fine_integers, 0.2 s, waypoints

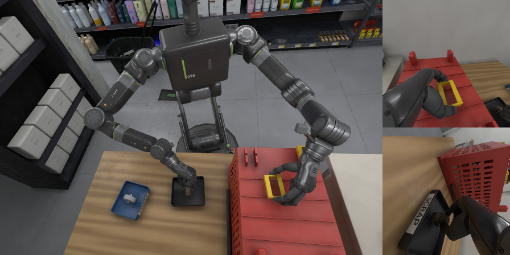R 499 -168 49, 57 -16 -81, 28 96 0, 6, tips 15 32 123, 15 61 125, 7 45 62, -10 43 55, -22 42 51. L 639 120 277, -13 -62 -77, -98 21 0, 65, tips 15 -8 125, 23 -88 125, 6 -88 125, -10 -42 56, -22 -41 51. Base. Camera 812 -104 908, -59 1 -80, 19 97 -13
49937,-16833,4941,3501,24924,-1126,557,1475,3234,12321,1541,6113,12536,669,4469,6238,-985,4284,5546,-2193,4222,5070,63937,11962,27670,15959,-19800,5790,6525,1507,-760,12455,2340,-8776,12532,579,-8795,12524,-980,-4213,5605,-2186,-4121,5070,0,0,0

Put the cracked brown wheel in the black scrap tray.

49950,-16888,4863,3509,24934,-1141,0,1626,4284,11921,1741,4863,12036,666,4473,6232,-996,4307,5516,-2158,4221,5072,63949,11925,27669,15955,-19797,5793,5043,1915,-5648,11120,2166,-6150,12226,541,-6323,11917,-990,-4229,5593,-2113,-4045,5120,-12,-12,0
